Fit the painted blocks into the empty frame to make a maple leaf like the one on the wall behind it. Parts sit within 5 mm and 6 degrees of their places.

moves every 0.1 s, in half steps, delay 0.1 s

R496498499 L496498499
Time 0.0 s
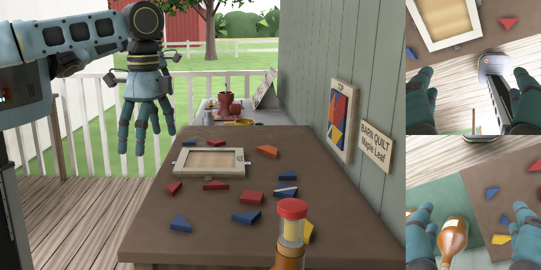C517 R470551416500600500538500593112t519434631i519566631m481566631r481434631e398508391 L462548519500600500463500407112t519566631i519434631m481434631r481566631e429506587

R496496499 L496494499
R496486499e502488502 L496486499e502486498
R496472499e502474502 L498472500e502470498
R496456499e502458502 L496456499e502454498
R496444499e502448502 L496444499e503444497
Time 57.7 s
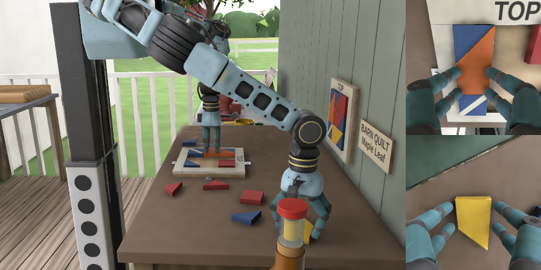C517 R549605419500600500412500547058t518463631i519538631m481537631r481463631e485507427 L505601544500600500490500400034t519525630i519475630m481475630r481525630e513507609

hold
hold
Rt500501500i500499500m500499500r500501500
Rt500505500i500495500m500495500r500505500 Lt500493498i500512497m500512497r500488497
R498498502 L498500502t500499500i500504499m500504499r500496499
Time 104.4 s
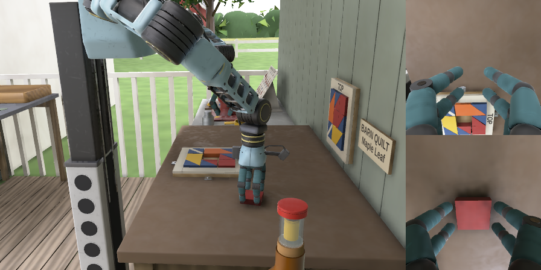C517 R529605462500600500469500405059t519462631i519537631m481537631r481463631e483502424 L519579586500600500599500488029t518523631i519477631m481477631r481523631e486496649

hold
Rt500505500i500495500m500495500r500505500
hold
Rt500505500i500495500m500495500r500505500
Rt500505500i500495500m500495500r500505500
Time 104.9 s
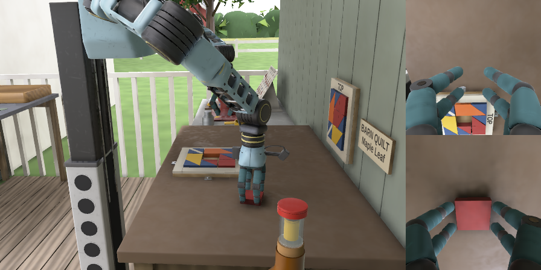C517 R529605462500600500469500405052t519466631i519534631m481534631r481465631e483502424 L519579586500600500599500488029t518523631i519477631m481477631r481523631e486496649

Rt500505500i500495500m500495500r500505500
Rt500502499i500497499m500497499r500503499
Rt500505499i500491498m500491498r500509498
hold
Ri500493499r500507499
Rt500506499i500493499m500492499r500508499
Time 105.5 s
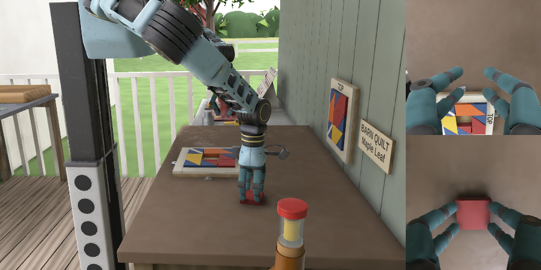C517 R529605462500600500469500405041t519471631i519528630m481529630r481471630e483502424 L519579586500600500599500488029t518523631i519477631m481477631r481523631e486496649

Rt500506499i500493499m500492499r500508499
Rt500506499i500491499m500491499r500508499
Rt500505499i500490498m500490498r500509498
Rt500506499i500489498m500489498r500511498
Rt500507499i500488497m500488497r500512497
R498502500t500508499i500486497m500486497r500514497
R498496500
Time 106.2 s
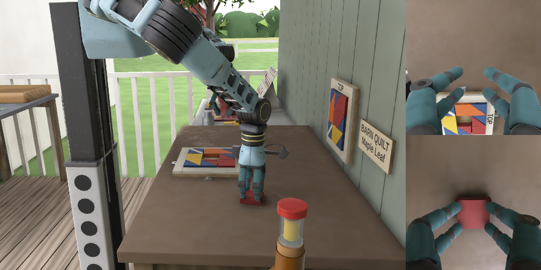C517 R529604462500600500469500405034t519475630i519526630m481525630r481475630e483502423 L519579586500600500599500488029t518523631i519477631m481477631r481523631e486496649

R498480500
R498460502
R491448515
R485448531502498500500
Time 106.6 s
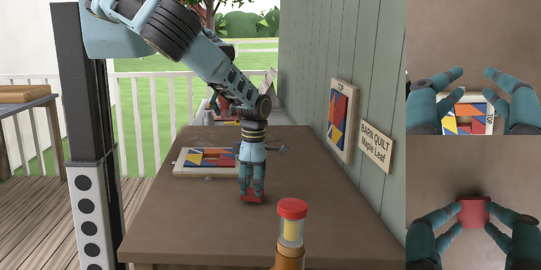C517 R529601462500600500469500405034t519475631i519525631m481525631r481475631e482501422 L519579586500600500599500488029t518523631i519477631m481477631r481523631e486496649

R475460558500494500500
R467474583500492500500e526494518
R461486606500490500500
R454494620500490500500
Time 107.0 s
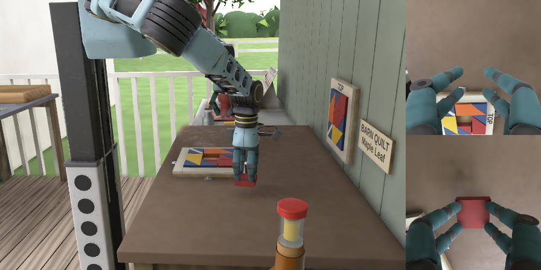C517 R525595472500600500472500404034t519475631i519525631m481525631r481475631e483498422 L519579586500600500599500488029t518523631i519477631m481477631r481523631e486496649

R451496629500488502500
R449498631502488502500
R447498631502488500500
R449500631502488500500
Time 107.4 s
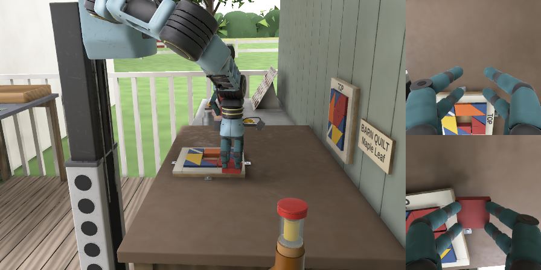C517 R517594493500600500479500402034t519475631i519525631m481525631r481475631e491501430 L519579586500600500599500488029t518523631i519477631m481477631r481523631e486496649

R449500631500486500500
R449498629500488500500
R452498621502488500500
R457498606502490500500
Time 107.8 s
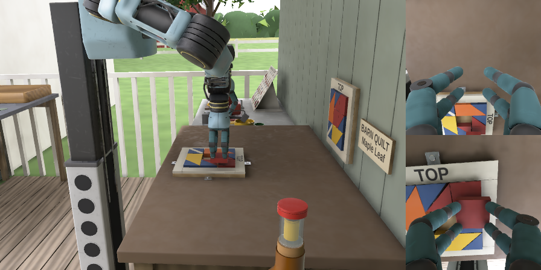C517 R509594515500600499486499401034t519475631i519525631m481525631r481475631e498507445 L519579586500600500599500488029t518523631i519477631m481477631r481523631e486496649

R467504581502492500500
R477510556
R487510531
R491506513502498500500
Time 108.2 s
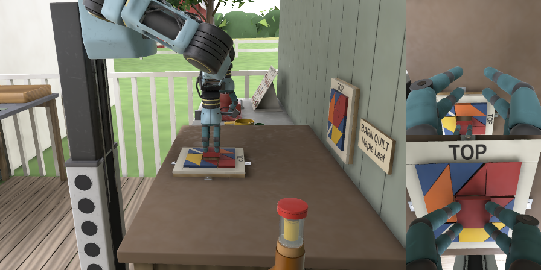C517 R504595529500600500490500401034t519475631i519525631m481525631r481475631e501512457 L519579587500600500599500488029t518523631i519477631m481477631r481523631e486496649

R496502502
Re504494504
hold
hold
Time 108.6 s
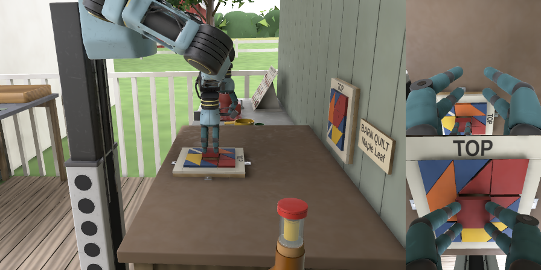C517 R504596530500600500491500400034t519475631i519525631m481525631r481475631e501512459 L519579586500600500599500488029t518523631i519477631m481477631r481523631e486496649

hold
R498500498
R498504496
R498508496500502500500
R498510498
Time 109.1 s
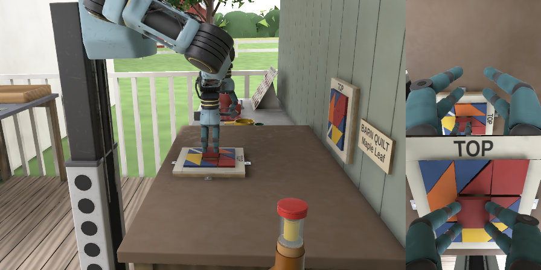C517 R504596530500600500491500400034t519475631i519525631m481525631r481475631e501512459 L519579586500600500599500488029t518523631i519477631m481477631r481523631e486496649

R498512498
R498512498
R498512498
R498512498
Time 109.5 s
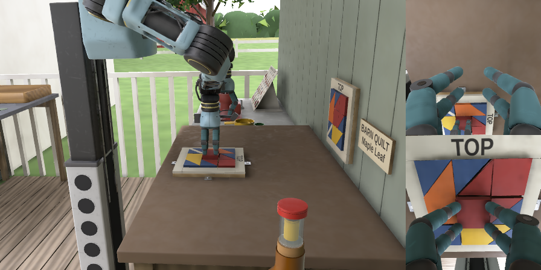C517 R504598530500600500490500401034t519475631i519525631m481525631r481475631e501513460 L519579586500600500599500488029t518523631i519477631m481477631r481523631e486496649

R498512498
R498512498
R498508498
hold
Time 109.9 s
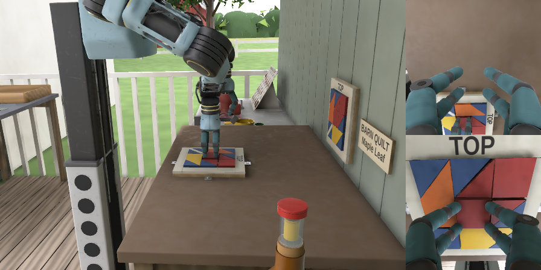C517 R504600530500600500490500401034t519475631i519525631m481525631r481475631e500514460 L519579586500600500599500488029t518523631i519477631m481477631r481523631e486496649

R498502498
hold
hold
hold
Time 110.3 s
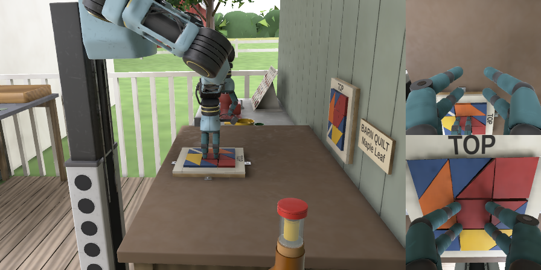C517 R504601530500600500490500401034t519475631i519525631m481525631r481475631e500514460 L519579586500600500599500488029t518523631i519477631m481477631r481523631e486496649

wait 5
R498498496t500507498i500488497m500488497r500512497
Rt500499499i500498499m500498499r500503499
Rt500491500i500508500m500508500r500492500
R498494498t500488500i500512500m500512500r500488500
R498486498t500490501i500512501m500513501r500488501
R498476496m500508500r500493500
